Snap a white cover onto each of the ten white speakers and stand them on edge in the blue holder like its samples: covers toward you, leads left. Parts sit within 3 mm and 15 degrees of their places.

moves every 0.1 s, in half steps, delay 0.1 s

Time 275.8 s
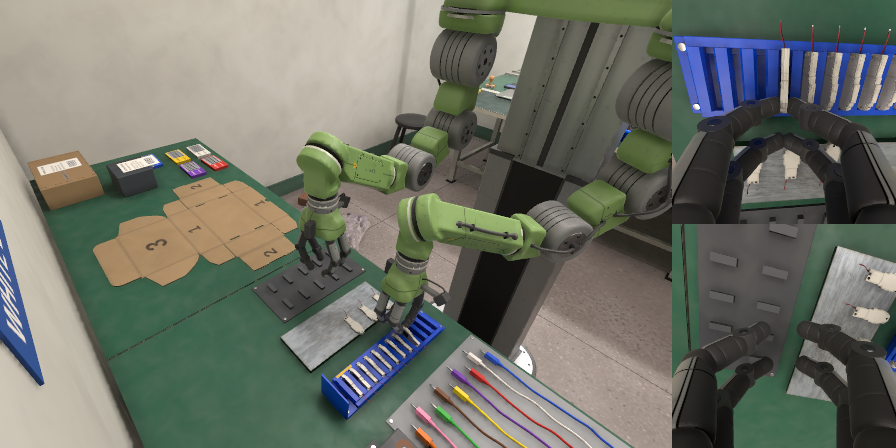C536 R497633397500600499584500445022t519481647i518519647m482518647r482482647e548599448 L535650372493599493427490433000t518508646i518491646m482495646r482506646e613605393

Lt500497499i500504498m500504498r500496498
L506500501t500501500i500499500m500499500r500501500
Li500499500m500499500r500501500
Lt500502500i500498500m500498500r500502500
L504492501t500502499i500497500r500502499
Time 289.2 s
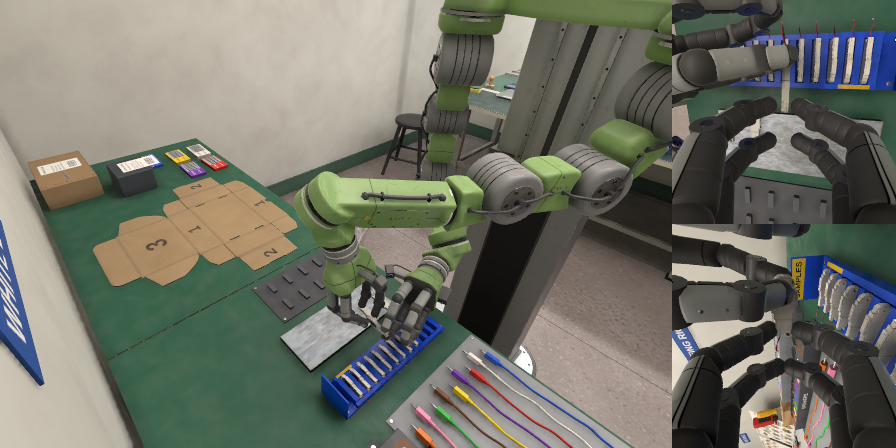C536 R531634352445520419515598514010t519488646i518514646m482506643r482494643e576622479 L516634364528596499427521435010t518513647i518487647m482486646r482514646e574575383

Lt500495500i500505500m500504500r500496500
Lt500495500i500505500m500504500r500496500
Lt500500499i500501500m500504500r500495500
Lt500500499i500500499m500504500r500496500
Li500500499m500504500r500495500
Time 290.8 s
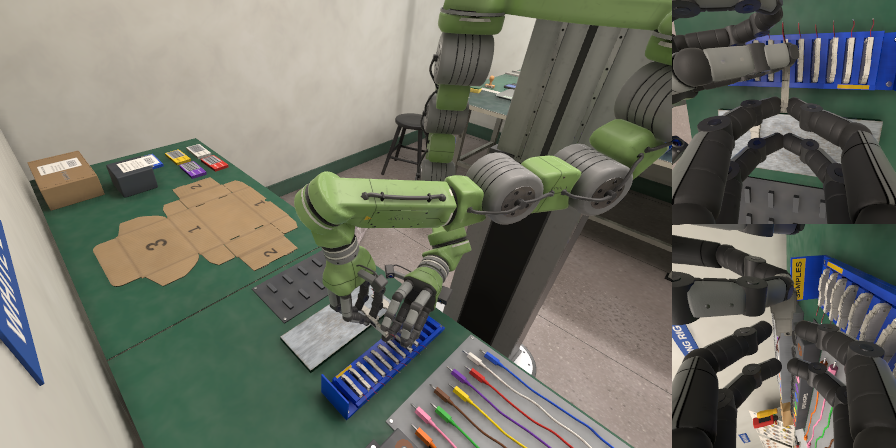C536 R531634352445520419515598514019t519482647i518518646m482511644r482489644e576622479 L516634364528596499427521435001t518508646i518492646m482494645r482505645e574575383

hold
Ri500501500m500503501r500497501
R507498507
R514498518
R527498538r500499500
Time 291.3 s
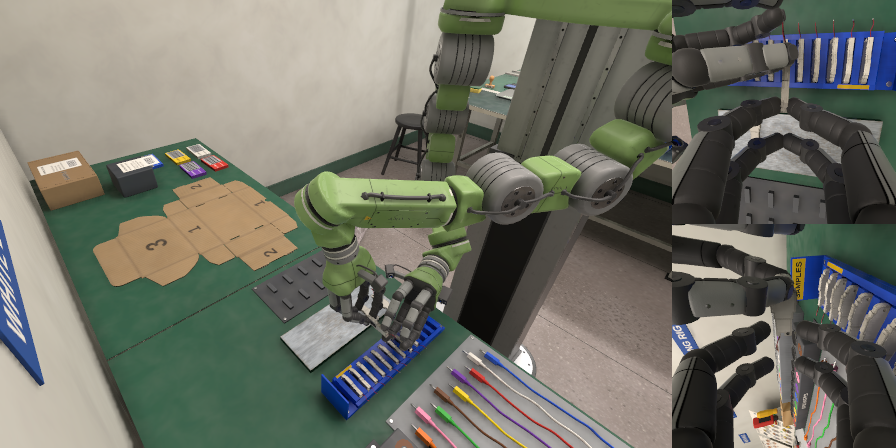C536 R531634352445520419515598514021t519481646i518519646m482518646r482482646e576622480 L516634364528596499427521435001t518508646i518492646m482494645r482505645e574575383

R544498562
R535496585
R500494607
R465492614498506498500
R443492612499516494500
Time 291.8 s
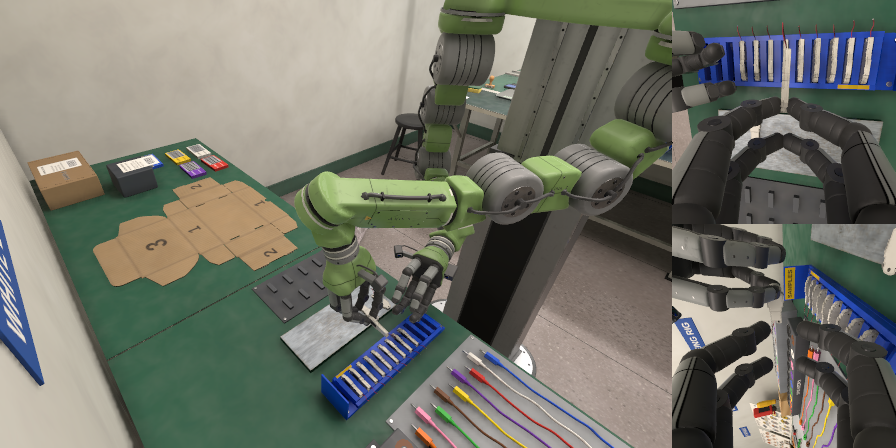C536 R537633370445520419515598514022t519481646i518519646m482518646r482481646e577619498 L517633364528596499427521435001t518508646i518492646m482494645r482505645e574575383

R433490598500530486500 L514502500499500504500
R431490584501550474500 L536506499499500510500
R437490568502562468500e499502494 L556510505498498518500e583546515
R445490553502564466500 L566512519497498524500
R450492544501564460500 L568516533496498528500
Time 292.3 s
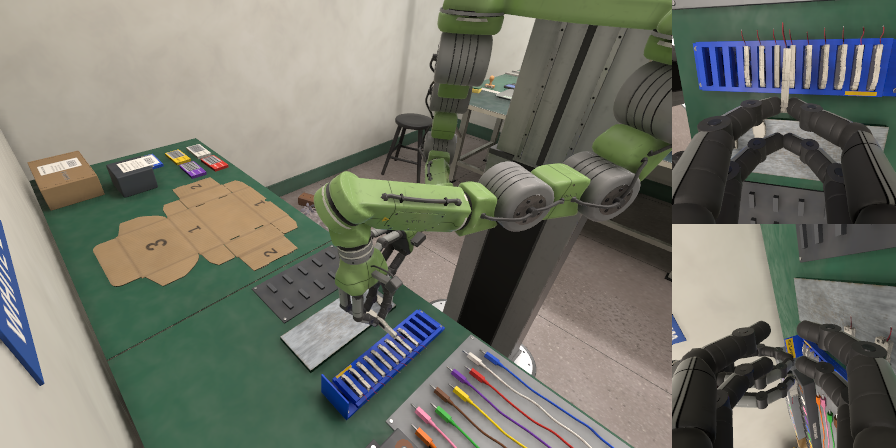C536 R519632395427532439535593507022t519481646i518519646m482518646r482481646e584613508 L522635365521598498426515435001t518508646i518492646m482494645r482505645e584581385

R452492540499564447500 L569526543496500532500
R451492538498562437500 L565530545496500530500
R452494530495560433500 L552530537497498522500
R455494522495558431500 L533528524498498514500
R459494517495556429500 L515518512
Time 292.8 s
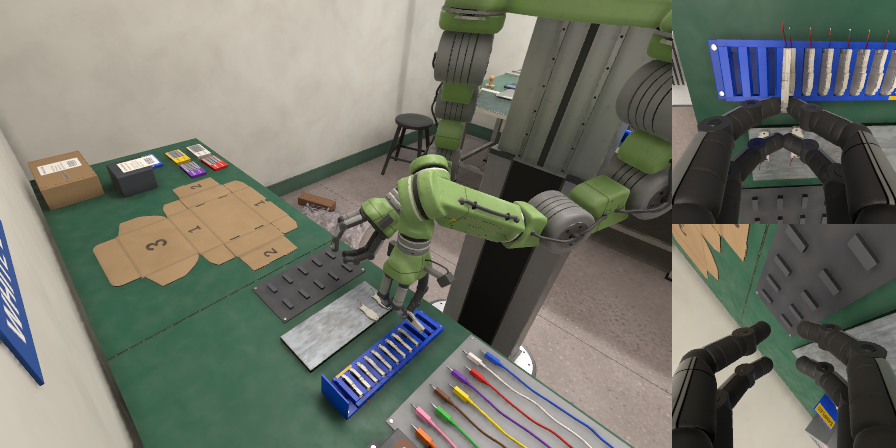C536 R506631407430568480571566477022t519481646i518519646m482518646r482481646e581616485 L538641375495600494425492434001t518508646i518492646m482494645r482505645e613601394

R464496509497550427500
R474500497502536424500
R488502484504522424500 L502500502500500500500
R510502471502510442500 L502498502
R525506465500506466500
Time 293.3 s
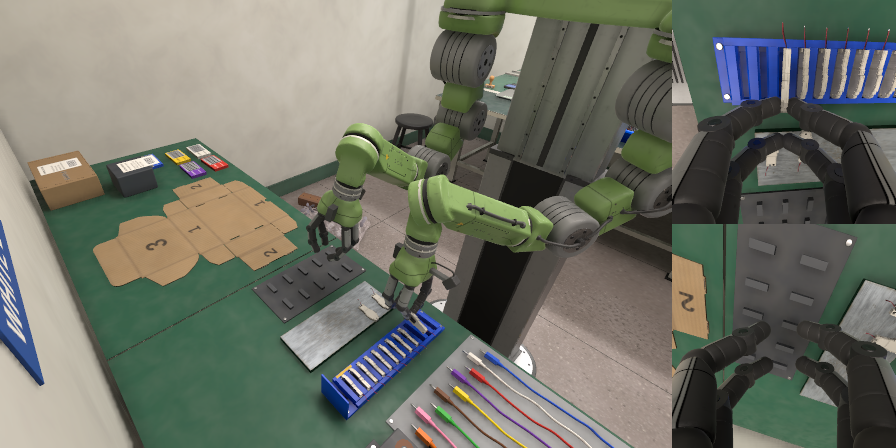C536 R500632408484599499584513447022t519481646i518519646m482518646r482481646e560603458 L539643376492599493426490434001t518508646i518492646m482494645r482505645e616603395

R523508475500502484500
hold
hold
hold
hold
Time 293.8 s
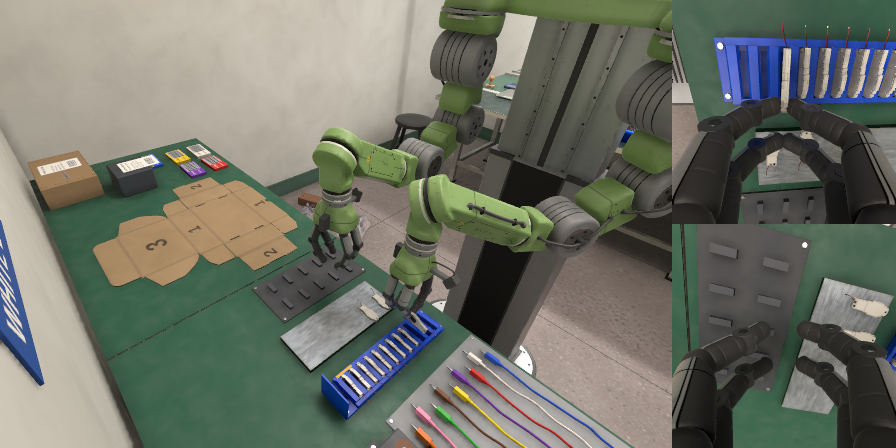C536 R503633403500600500583500445022t519481646i518519646m482518646r482481646e555598454 L539643376492599493426490434001t518508646i518492646m482494645r482505645e616603395

hold
L502512498
L502526498500498500500
L502528498500496500500
L500522498
L500516498500498500500
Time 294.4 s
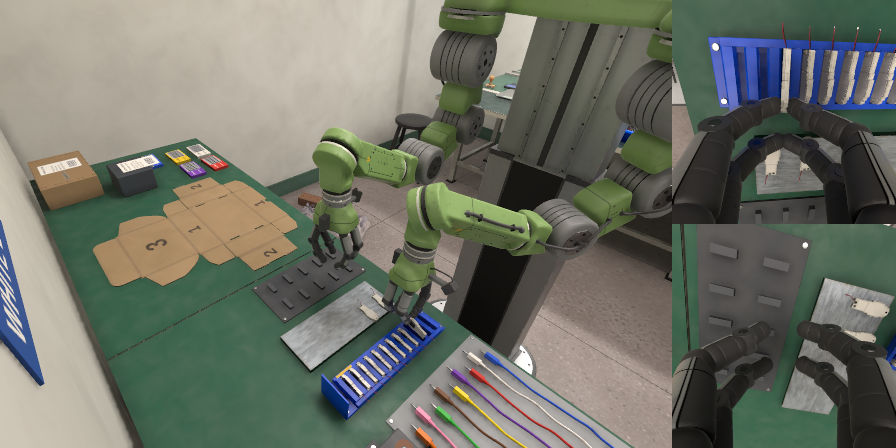C536 R503634403500600500583500445022t519481646i518519646m482518646r482481646e555598454 L539647376493600493427490433001t518508646i518492646m482494645r482505645e617605395

L502510500
L504506499
L506502497
Re503484504 Le502504498
Lt500491496i500513494m500510495r500490495
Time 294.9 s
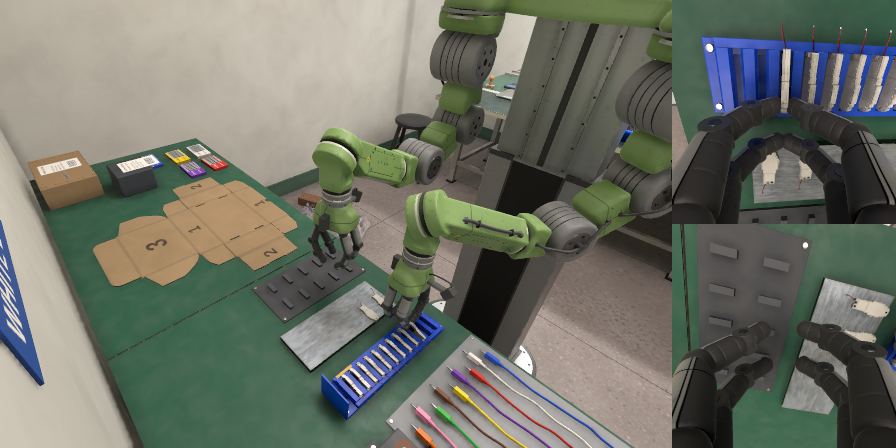C536 R503634403500600500583500445022t519481646i518519646m482518646r482481646e555598454 L539650375493600493427490432000t518508646i518492646m482494645r482505645e617606395

L504502499t500497499i500504499m500504499r500496499
L506502499t500501500i500499500m500499500r500501500
Lt500501500m500499500r500501500
L504500501t500501500i500498500m500498500r500502500
L504492501t500501499i500497500m500498499r500502499
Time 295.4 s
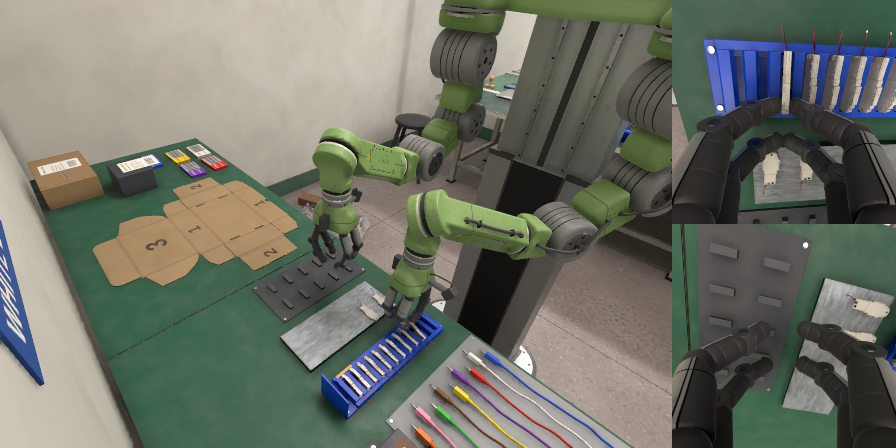C536 R503634403500600500583500445022t519481646i518519646m482518646r482481646e556596454 L540650375493600493427490432003t518511647i518491646m482493646r482507646e617607395

R504498499500504500500 L504476499
R514500488501526504500t500503499i500495499m500495499r500505499e504498497 L511442481t500506499i500493500m500493500r500507500e496494498
R525502475505552507500t500501500i500499500m500499500r500501500 L518414458502500498500t500505500i500494500m500493501r500508501
R537506462507574509500t500504499i500495499m500495499r500505499 L527410433504500497500m500493501
R540506455506588513500t500499501i500501501m500502501r500498501 L533422416505502495500m500496501r500504501
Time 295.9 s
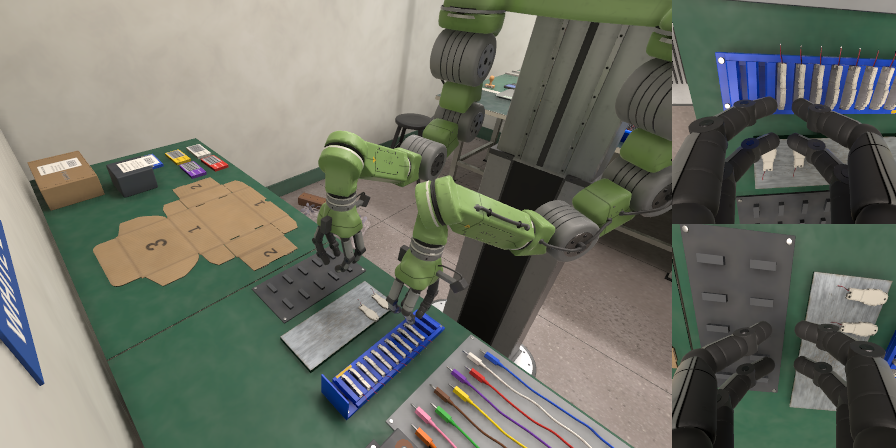C536 R506634401498600502572503430018t519483646i518517646m482516646r482484646e557596453 L542640371493600494427490432014t518515646i518485646m482487645r482513645e616604393

R543508451504596517500 L536434406505502495500t501501501
R543508451504596517500 L539442402503502494500
R544510453502596518500i500501500r500499500 L541448400503502494500
R544512453499596520500 L541454402503502494500
R544514453497594524500 L533464418503502494500
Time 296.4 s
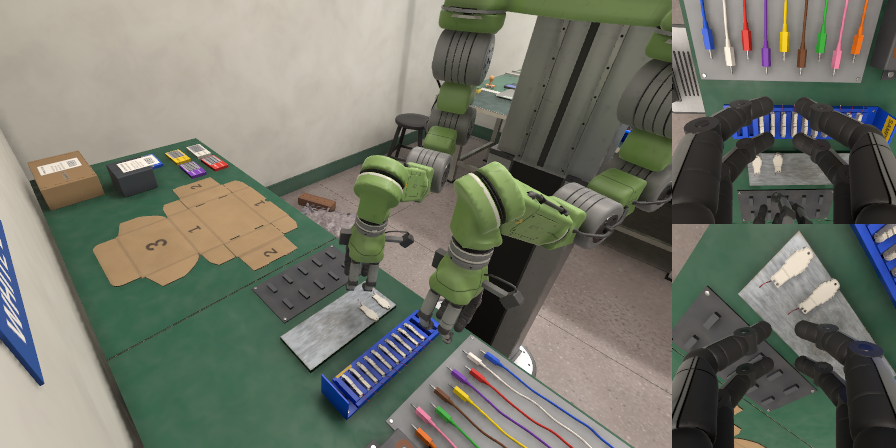C536 R516636389489599512494511401019t519482647i518518647m482518647r482482647e559599445 L551622347497600498426497433018t519517647i518483646m482483646r482516646e615588384

R542518455495590524500 L524476441
R533522464495574520500 L514488470
R523520477496552516500
R513512490497528510500 L502498502
hold
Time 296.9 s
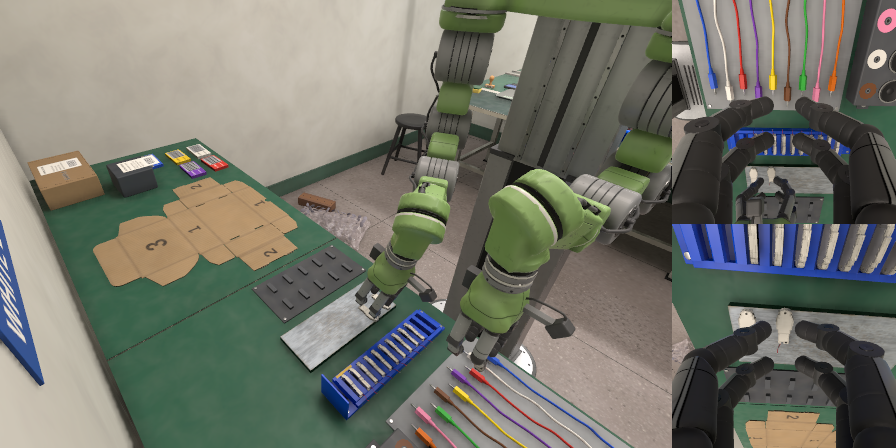C536 R526642378482596520429502429019t519482647i518518647m482518647r482482646e562601436 L557617333500600500425500434018t519517647i518483646m482483646r482516646e614581378

hold
hold
hold
hold
R499498504 L499498504
hold
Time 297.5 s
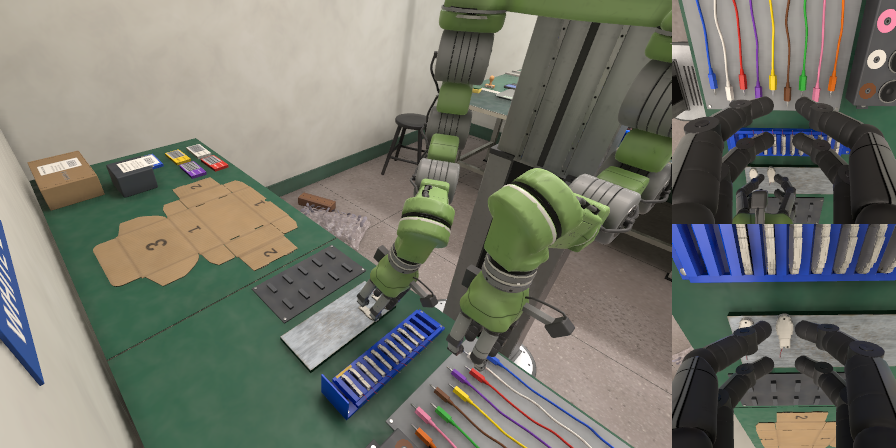C536 R526642378481596520427500432019t519482647i518518647m482518647r482482646e562602436 L557617333500600500425499434018t519517647i518483646m482483646r482516646e614582378

L499498504
hold
hold
hold
R500514500t500506500i500495500m500495500r500505500
R500526500e498512498
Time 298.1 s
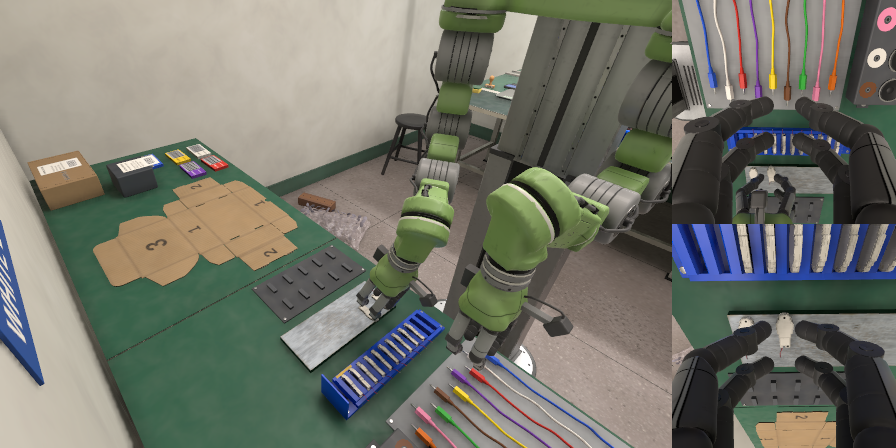C536 R526642378481596520427500432019t519482647i518518647m482518647r482482646e562601436 L557617333500600500425499434018t519517647i518483646m482483646r482516646e614582379

R500530500t500506500i500495500m500495500e500510502
R502526502t500506500i500495500m500495500r500505500e499506504
R502518502t500506500i500495500m500495500r500505500e500506502
R502510500t500506500i500495500m500495500r500505500e498502500
R502506502t500505500i500495500m500494500r500505500
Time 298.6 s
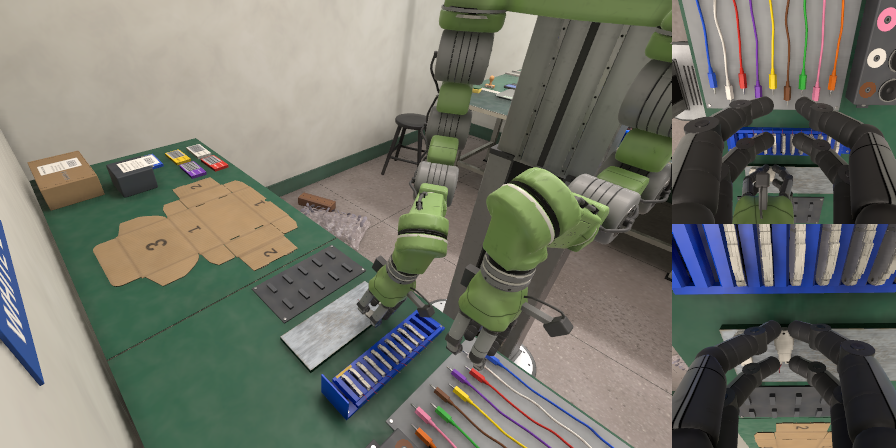C536 R526649378481596520427500432003t519491647i518511647m482511647r482489647e563604437 L557617333500600500425499434018t519517647i518483646m482483646r482516646e614581379

R498502504i500495500m500494500r500505500
R488500515t500502499i500497499m500497499r500502499
R478498527t499505497i500493497m500494497r500506497
R473498535t499504498m500495498r500505498
R471500535t499510496i500486494m500489495r500511495
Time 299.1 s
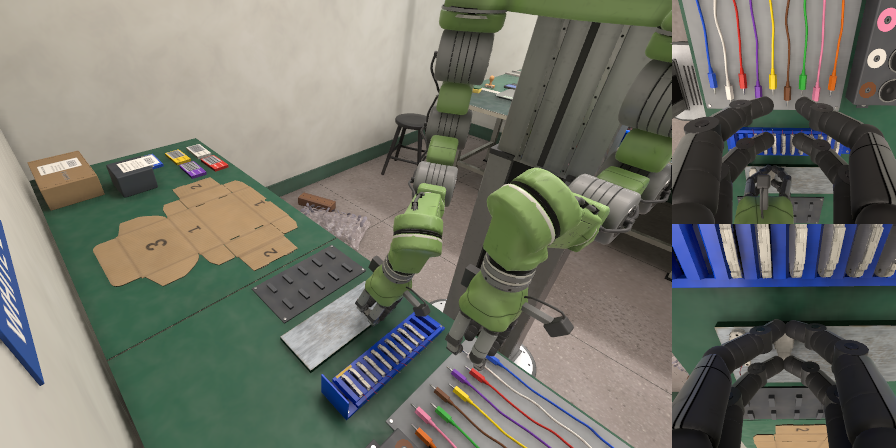C536 R524650380481596520427500432000t519495647i518509647m482506647r482493646e562605438 L557617333500600500425500434018t519517647i518483646m482483646r482516646e614582379

R474500533t500512494i500482491m500483492r500517492
R476500529500500500500t500512494i500482491m500483491
R479498525i500482491
R481498524
R483500522t500512494
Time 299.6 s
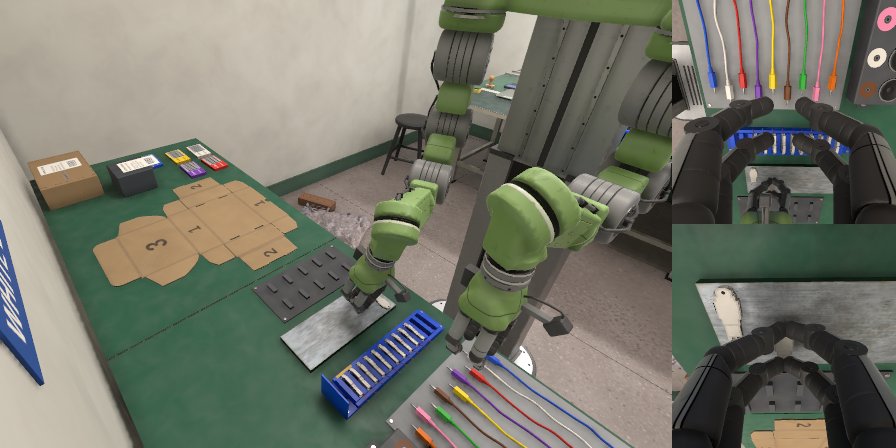C536 R517650388482596520427500432000t518496646i518507647m482505646r482494646e561606443 L557617334500600500425499434018t519517647i518483646m482483646r482516646e614581379

R486498518t500511495i500483492m500486493r500515493
R495492509t500512494i500482491m500484492r500516492
R499488504t500511494
R497486506t500504496i500489494m500492495r500509495
R490486513t500492499i500503498m500505499r500496499
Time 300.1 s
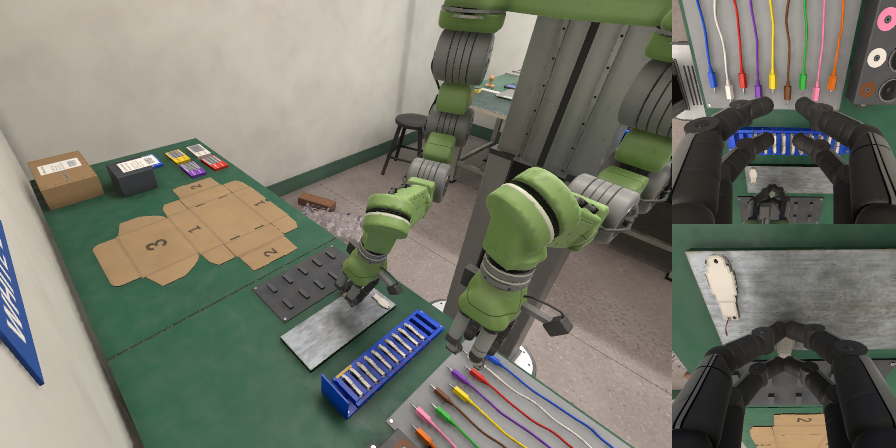C536 R514649391482596520427500432000t519497646i518507647m482505646r482494646e560606445 L557617334500600500425499434018t519517647i518483646m482483646r482516646e614581379

R483490522t500485500i500512500m500514500r500487500
R476496527t500486501i500514501m500514501r500486501
R476502531
R476502531
R481504526
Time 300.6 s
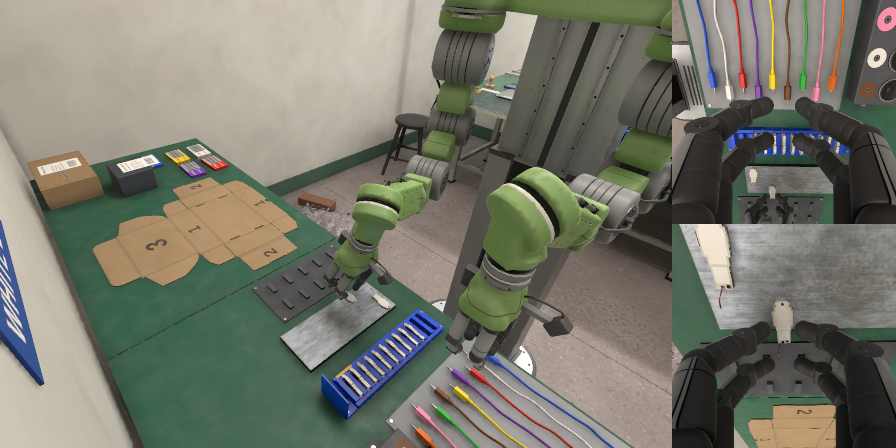C536 R509647396482596520427500432021t518481646i518518646m482518647r482482646e560606448 L557617334500600500425499434018t519517647i518483646m482483646r482516646e614581379

R486504518
R493502509m500501500
hold
hold
hold
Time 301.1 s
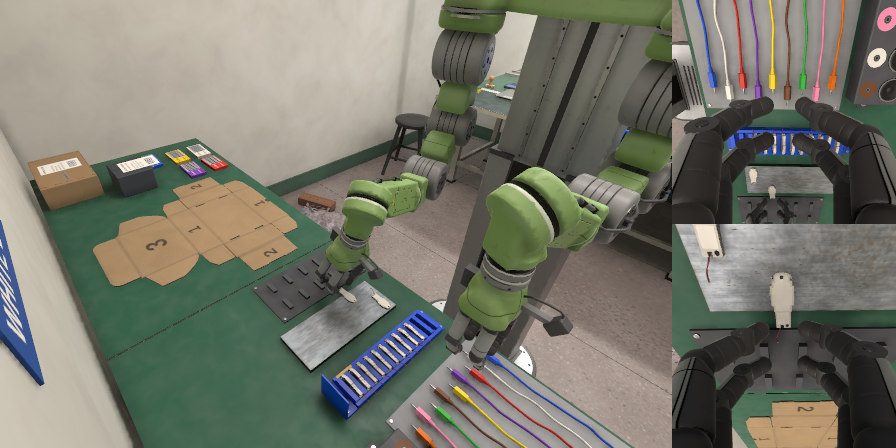C536 R505648400482596520427500432024t518480647i518520647m482520647r482480646e559607450 L557617334500600500425499434018t519517647i518483646m482483646r482516646e614581379

R502498502
R502500502
R500508502
R500516502
R500516502
R502510502
R502506502
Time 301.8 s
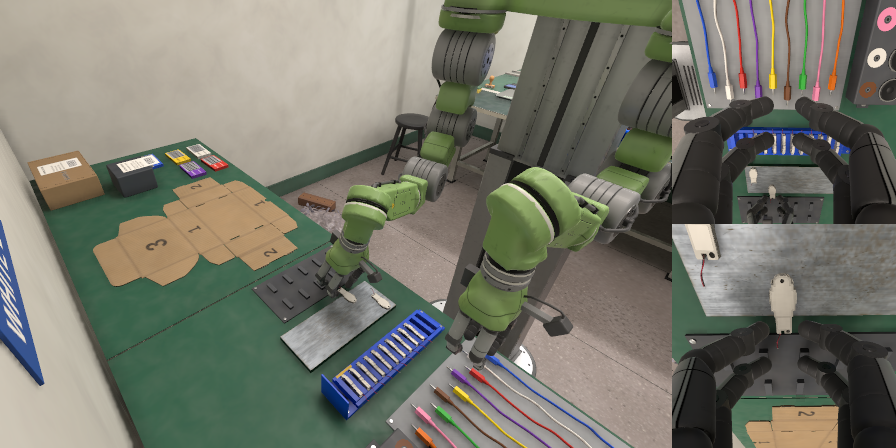C536 R505651400482596520427500432024t518480647i518520647m482520647r482480646e559608450 L557617334500600500425499434018t519517647i518483646m482483646r482516646e614582379

Rt500503500i500497500m500497500r500502500
Rt500505500i500495500m500495500r500505500
Rt500505500i500495500m500495500
R500500500502500500500t500505500i500495500m500494500r500505500
Rt500502500i500498500m500498500r500502500
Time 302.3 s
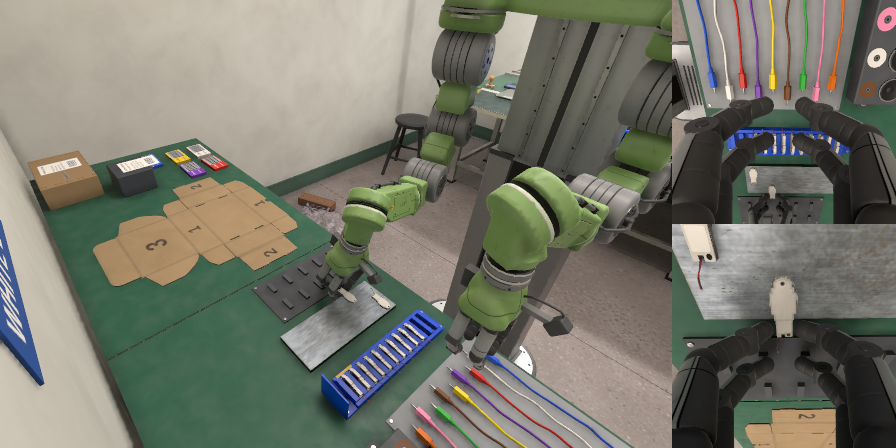C536 R505652400481596520427500432015t518485647i518516647m482516647r482484647e559609450 L557617334500600500425499434018t519517647i518483646m482483646r482516646e614581379

Rt500504498i500494498m500494498r500506498
R502498502t500508496i500488495m500489495r500511495
Rt500511495i500483492m500485493r500515493
Ri500484493r500511495
Rt500510496
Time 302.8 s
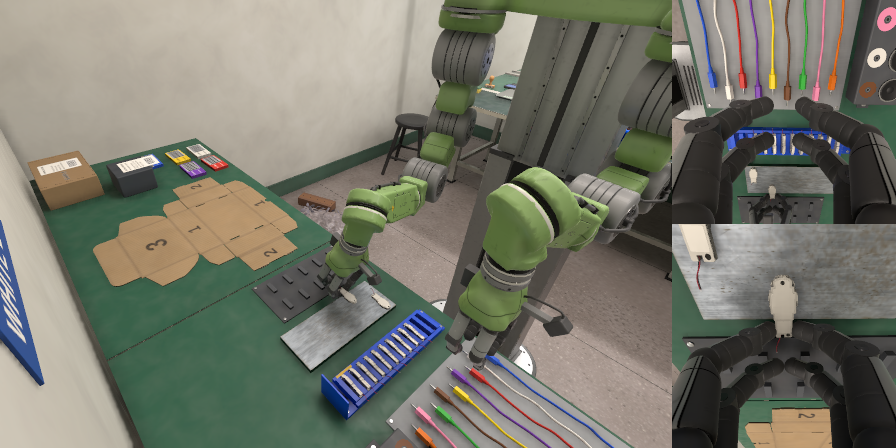C536 R505652400481596521427501432010t518487646i518514646m482506643r482493643e559609450 L557617334500600500425499434018t519517647i518483646m482483646r482516646e614581379

hold
hold
hold
R502492502
R502484500500496500500
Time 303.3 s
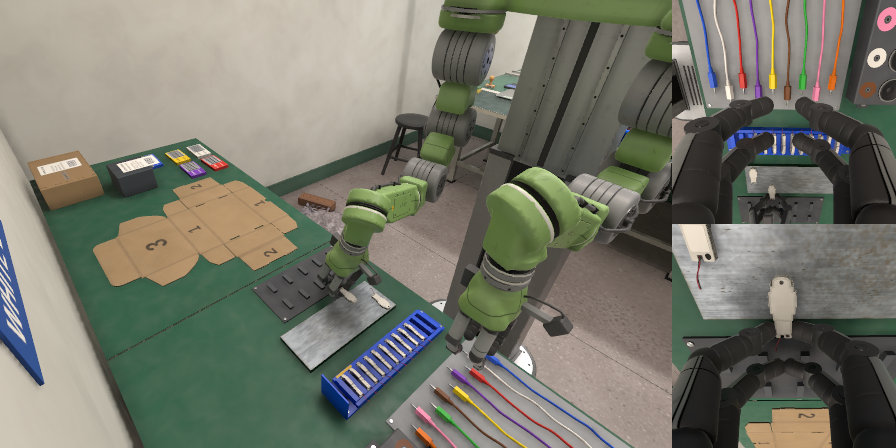C536 R505652400481596521427501432010t518487646i518513646m482506643r482494643e559609450 L557617334500600500425499434018t519517647i518483646m482483646r482516646e614581379

R507470491500478498500
R512458481505458495500
R518458470507434491500
R523466461509416489500
R526474457511408491500
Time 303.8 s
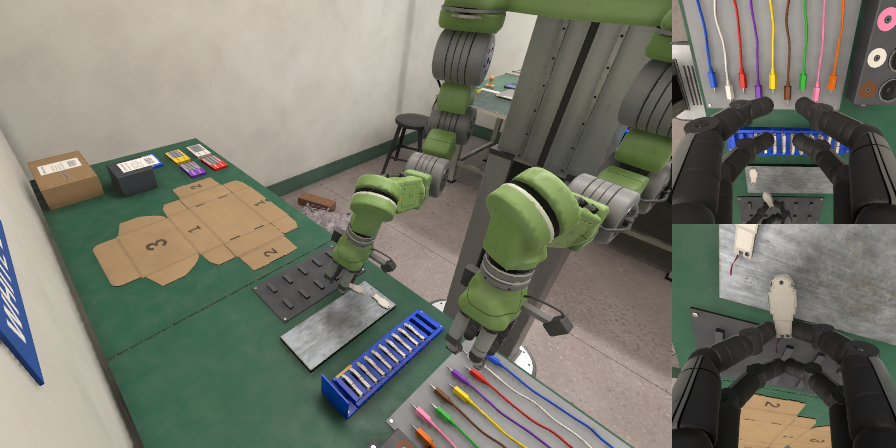C536 R508643395479596517457506410010t518487646i518513646m482506643r482494643e560604448 L557617334500600500425499434018t519517647i518483646m482483646r482516646e614581379

R526480457509406493500
R526482459506406501500
R526484459501406508500e524498517 Le498502498
R527486459498406512500
R527488459498408514500
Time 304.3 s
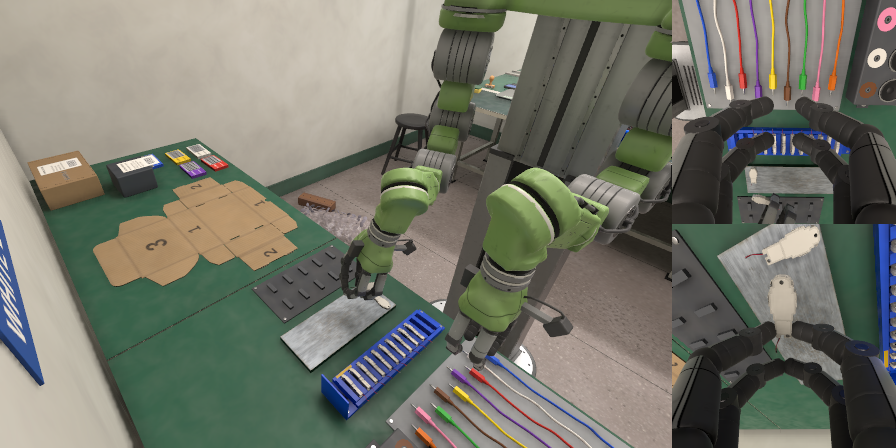C536 R514638383470595501540513409010t518487646i518513646m482506643r482494643e564602449 L557617333500600500425500434018t519517647i518483646m482483646r482516646e614582378

R525492461499410524500
R525492461500414534500
R525494461497416542500
R527494461494418548500 L497496506
R527494461493422552500 L481490526500500498500
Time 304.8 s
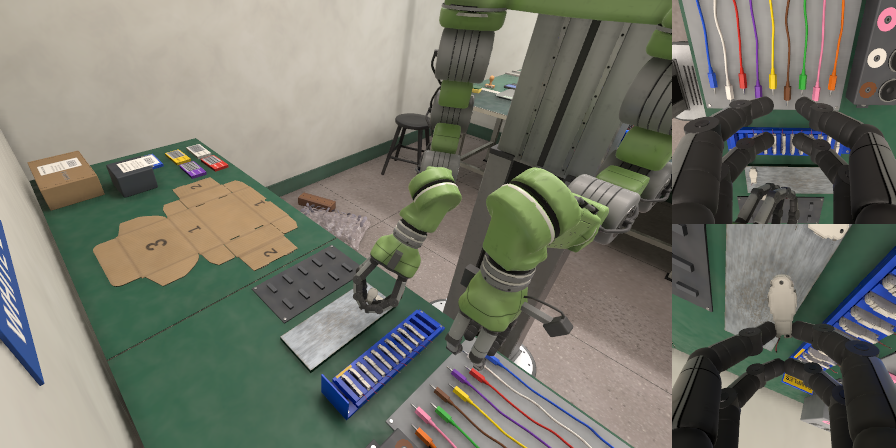C536 R521636371456584470587533464010t518487646i518513646m482506643r482494643e570607458 L557617334500600500425500434018t519517647i518483646m482483646r482516646e614582378

R525494461494428558500 L458482547
R523498461495438568500 L435476564499500494500
R523502461492448576500 L420472574499502490500
R523502461491452582500 L409470577500502486500
R523500463489454581500 L406474572500500484500
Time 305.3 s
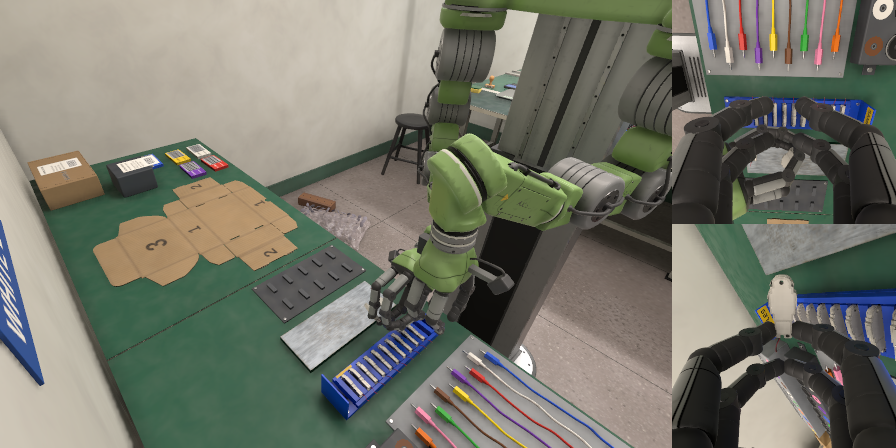C536 R527634358441546434553584511010t518487646i518513646m482506643r482494643e575615475 L539611350508600499425506434018t519517647i518483646m482483646r482516646e601572381

R520500468491460567500 L402488568499500480500
R517502476494470548500 L401508564499502478500
R507502489497484526500 L415544551499502480500
R502502496 L437574536500502484500e418524508
Re500502500 L467580518499500492500e453538504
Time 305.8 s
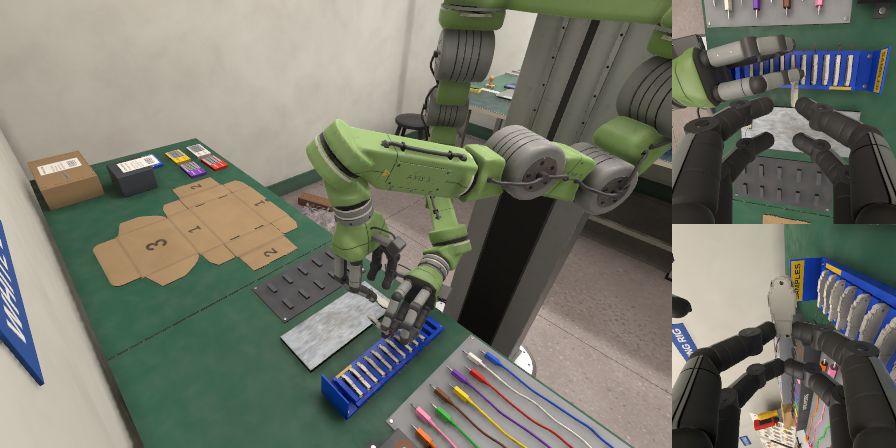C536 R531634352445521419516598515010t518487646i518513646m482506643r482494643e576618479 L517616363527596498427519435018t519517647i518483646m482483646r482516646e578563383

L489564507500500500500
L500536500
hold
hold
L502500500500500500500
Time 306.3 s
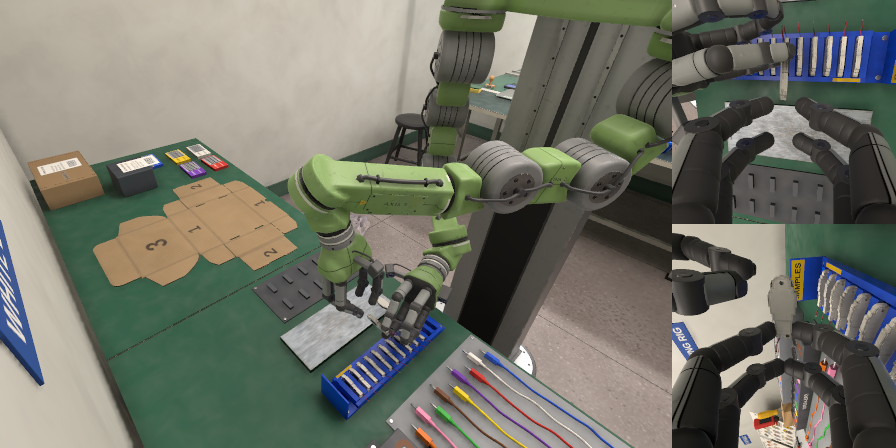C536 R531634352445521419516598514010t518487646i518513646m482506643r482494643e576618479 L514627365528596499427521435018t519517647i518483646m482483646r482516646e572570384

hold
hold
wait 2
R504498501 L504498499
L506498499
hold
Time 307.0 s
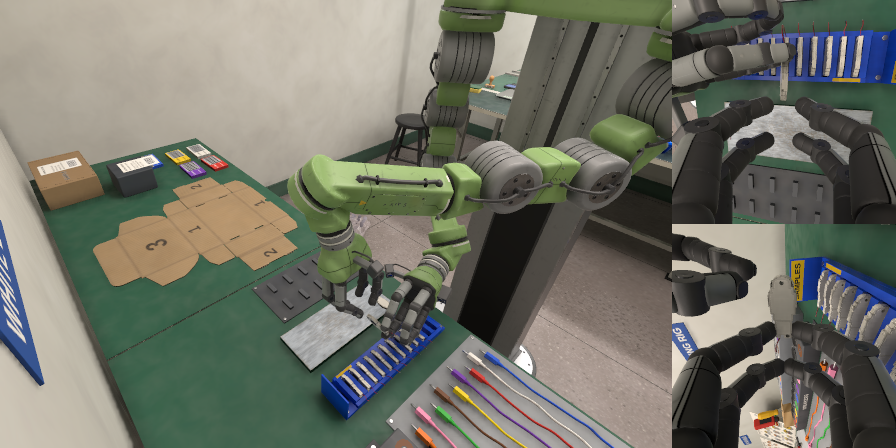C536 R531634352445521419516598514010t518487646i518513646m482506643r482494643e576618479 L514627365529596499427521435018t519517647i518483646m482483646r482516646e572570383

hold
hold
L506514499
L510528499500502500500
L512528500
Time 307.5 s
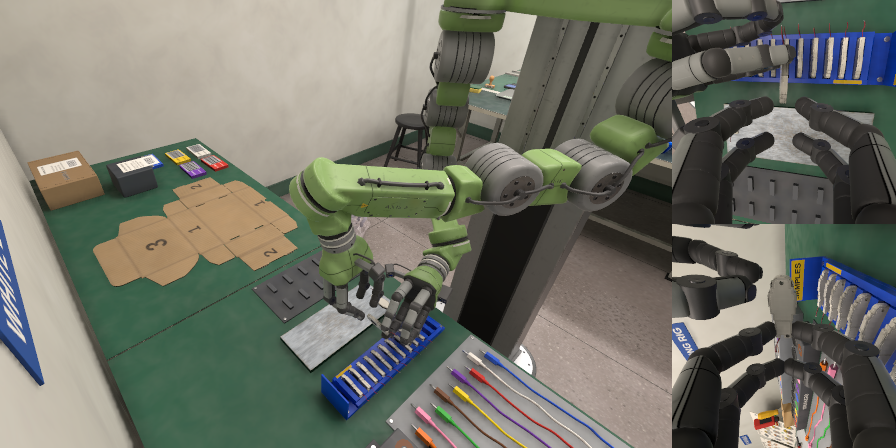C536 R531634352445521419516598514010t518487646i518513646m482506643r482494643e576618479 L515629365529596499427521435018t519517647i518483646m482483646r482516646e572571383

L510520501
L506512501500500502500e506506501
L504508501t500497500i500502500m500502500r500498500e504498501
Lt500494500i500504500m500504500r500496500
Li500504500r500495500
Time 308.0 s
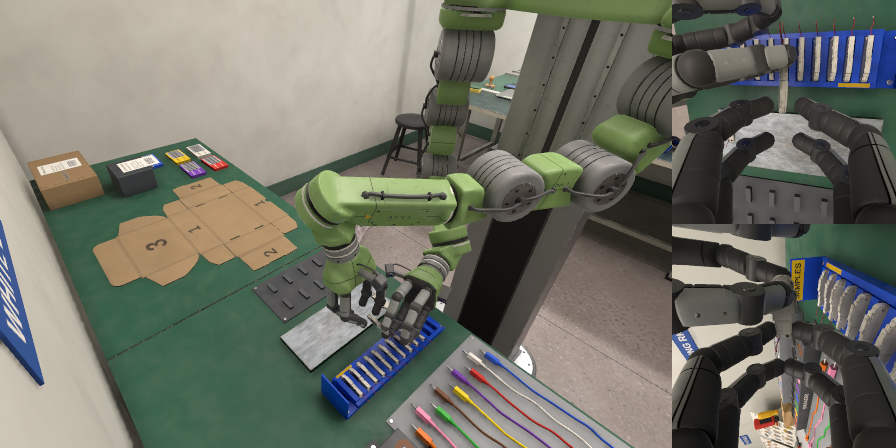C536 R531634352445521419516598514010t518487646i518513646m482506643r482494643e576617479 L516634364528596498426520436016t519515647i518484646m482484646r482516646e574574384

R502498498 Lt500494500i500504500m500504500r500495500
Lt500494500i500504500m500504500r500495500
Lt500494500i500504500m500504500r500495500
Lt500495500i500505500m500505500r500495500
Lt500500499i500500499m500505500r500495500
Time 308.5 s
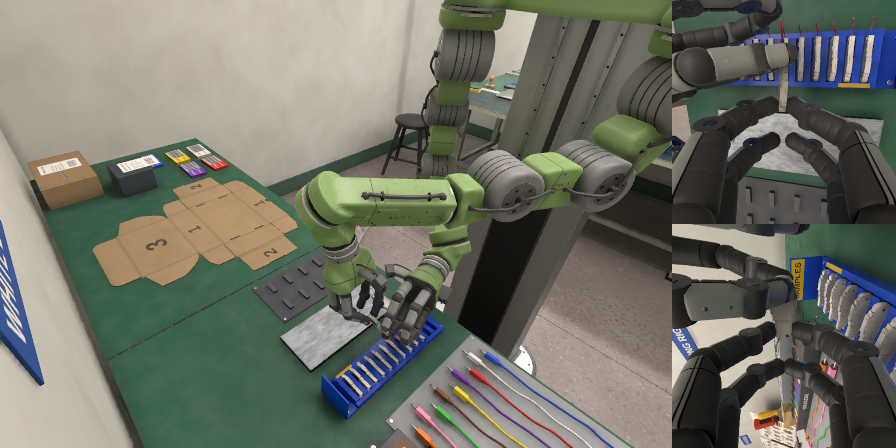C536 R531634352445521419516598514010t518487646i518513646m482506643r482494643e576617479 L516634364528596498426520436003t519507647i518488647m482490646r482509647e574574384

Li500500499m500505500r500496500
Lt500495498i500505498m500502499r500497499
Rt500508497i500489496m500494498r500505498 Lt500491497i500510497m500507496r500492496
Rt500503499i500496499m500498499r500502499 Lt500487495i500516494m500513493r500487493
Rt500499500i500501500m500501500r500499500 Lt500487494i500519492m500515492r500485492
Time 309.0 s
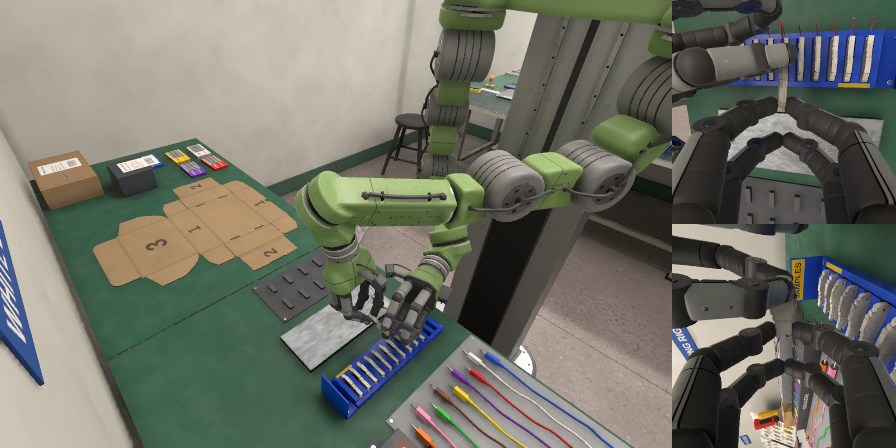C536 R531634352445521419516598514010t519487646i518513646m482506643r482494643e576617479 L516634364528596498426520436002t519506647i518488647m482493646r482505646e574574384

Rt500499500i500501500m500501500r500499500
Rt500498500i500502500m500502500r500498500
Rt500498500i500502500m500502500r500498500
Rt500497500i500502500m500503500r500497500
Rt500498500m500505501r500495501
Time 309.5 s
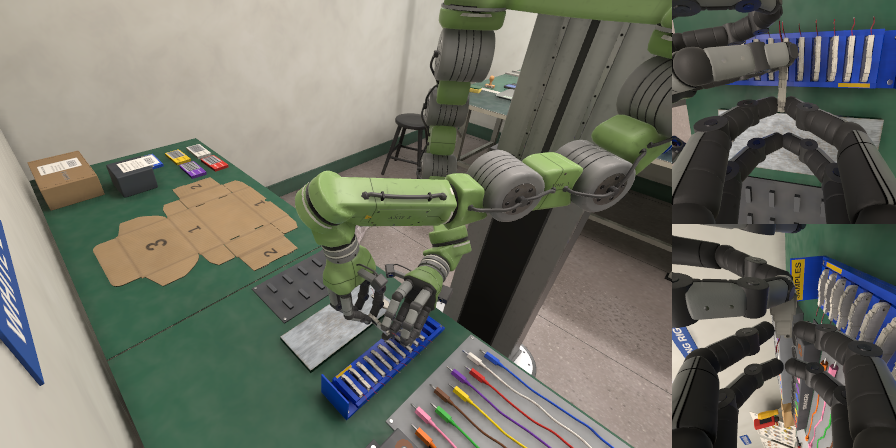C536 R531634352445521419516598514016t519484646i518516646m482508643r482491643e576617479 L516634365528596498426520436001t519505647i518489647m482494646r482505646e574574384

Rt500498500i500502500m500507502r500493502
Rm500507502r500493502
Rm500506502r500494502
Rr500496502
R504498502m500503501
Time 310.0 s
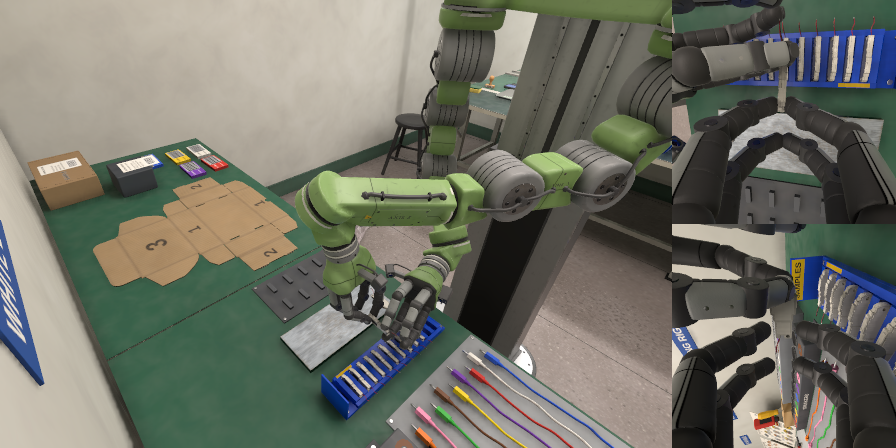C536 R531634352445521419516598514020t518482646i518518646m482517646r482483645e576617479 L516634364528596498426520436001t519505647i518489647m482494646r482505646e574574384

R510498513
R521498527t500499500
R536498549
R543496574
R518494597
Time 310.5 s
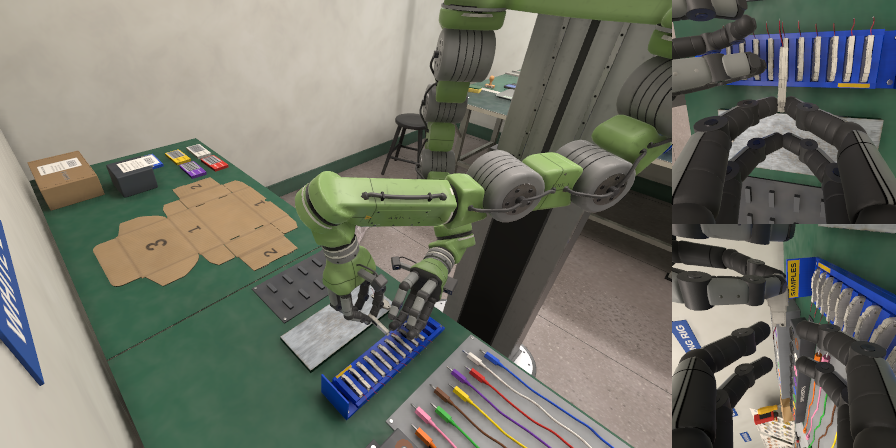C536 R536634360445521419516598514021t518481646i518518646m482519646r482481647e576616485 L516634364528596498426521436001t519505647i518489647m482494646r482505646e574574384

R481492613
R453492613499508496500
R438490607499522490500
R432488592500540482500e528488530
R433490578502558472500e504506499 L508500499
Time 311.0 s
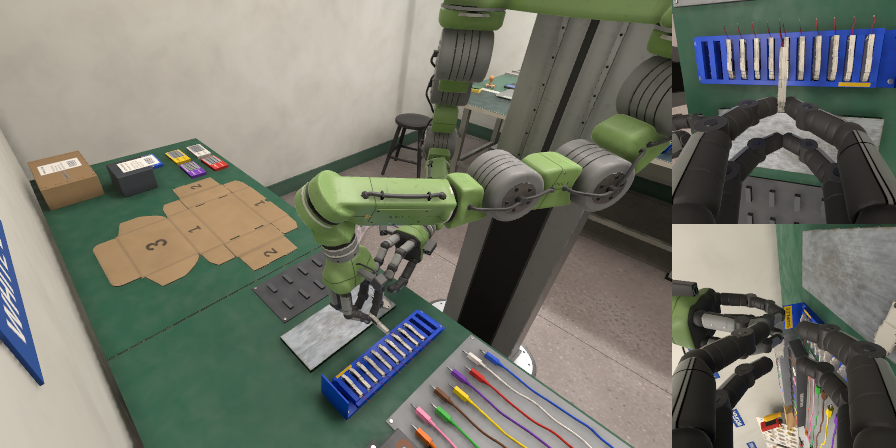C536 R527632388439524425523596513021t519481646i518518646m482519646r482481647e583609508 L516633365528596498426520436001t519505647i518489647m482494646r482505646e574574384

R437492564503568464500 L528504502499500508500
R442490555501572458500 L552506505498500516500
R452490544500564452500 L570512519497498522500
R461490535499556447500 L575514532497498524500
R462492529495552443500 L577520544496498528500
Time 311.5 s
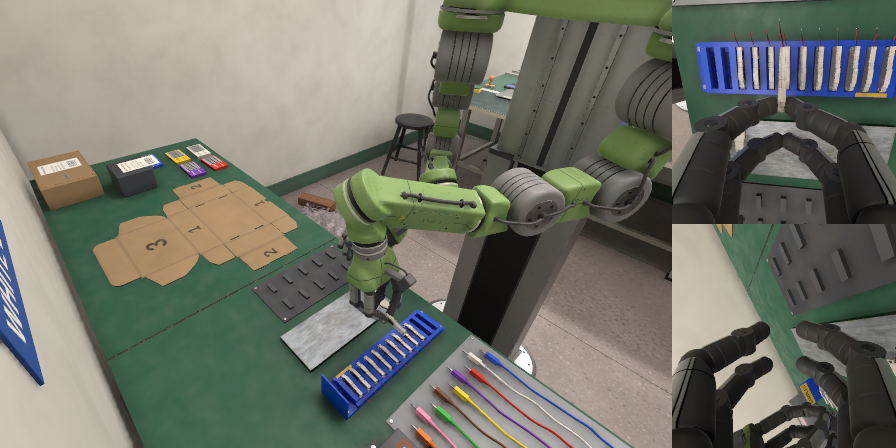C536 R511631404422552466558581491021t519481646i518518646m482519646r482481647e583611500 L526636367516599497425510435001t519505647i518489647m482494646r482505646e588584387

R458494525494554437500 L578526552496498530500
R457496521495556433500 L570530549497498526500
R462496515497554431500 L552532537497498520500
R469498504499544427500 L529526522498498512500
R481500491504528422500 L511514509
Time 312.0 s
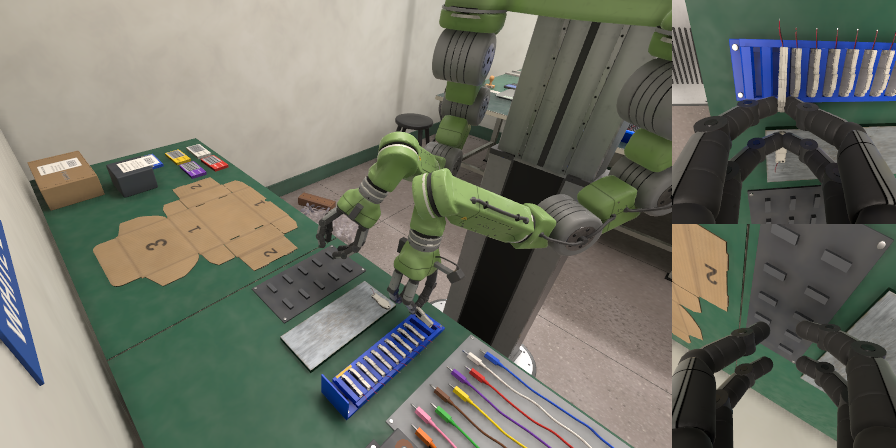C536 R501631410455589494581537454021t519481646i518518646m482519646r482481647e574608472 L542642378492599493426490434001t519505647i518489647m482494646r482505646e618603395

R496504481503516430500
R516506470502508452500
R528510467502504472500
R523506481
L506498501
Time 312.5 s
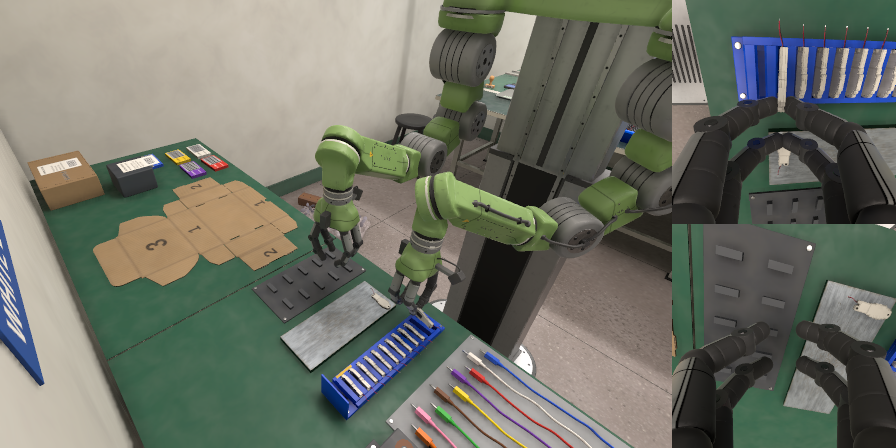C536 R504633404499600500584501445021t518481646i518518646m482519646r482481647e557595456 L542644379492599493426489433001t519505647i518489647m482494646r482505646e620605396

Re500490500 Le506474501
hold
hold
hold
hold
R502498500 L500510500
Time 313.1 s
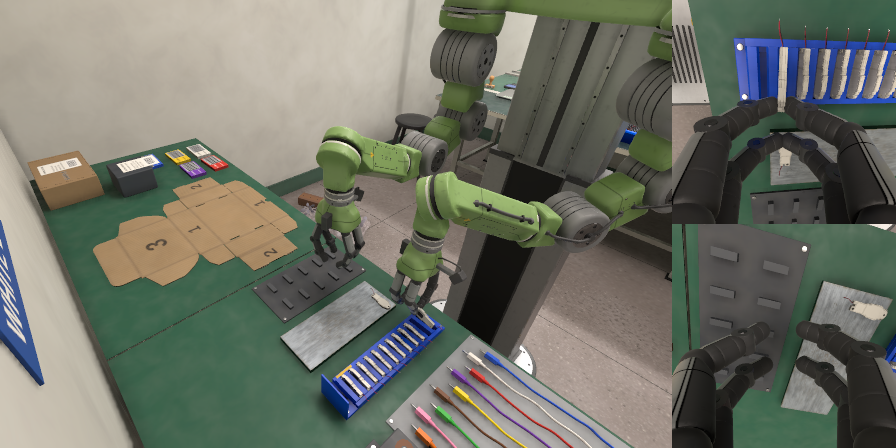C536 R504633404499600500584500445021t518481646i518518646m482519646r482481647e557594456 L543643379492599493426489433001t519505647i518489647m482494646r482505646e621601396

L498522500
L498526500500498500500
L498520500
L500514500
L500510500
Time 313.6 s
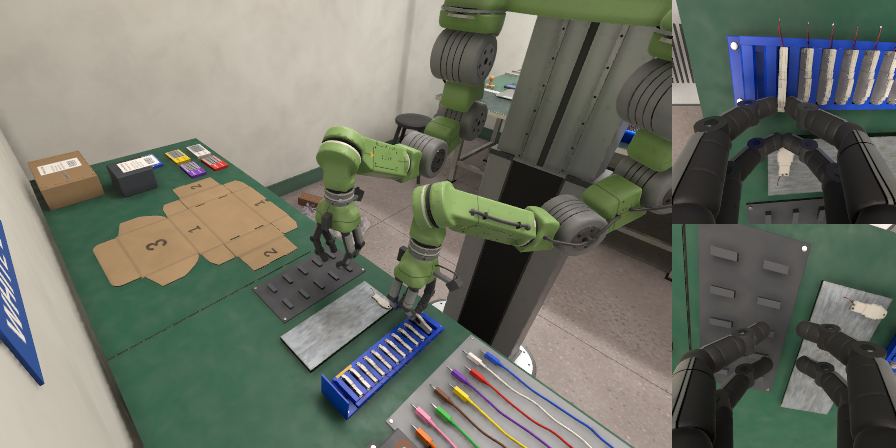C536 R504633404499600500584501445021t518481646i518518646m482519646r482481647e557594456 L542649379492599493427490433001t519505647i518489647m482494646r482505646e621604396

L502506498
L504502497
hold
Lt500491496i500514494m500511495r500489495
L504500501t500497498i500505498m500504498r500496498
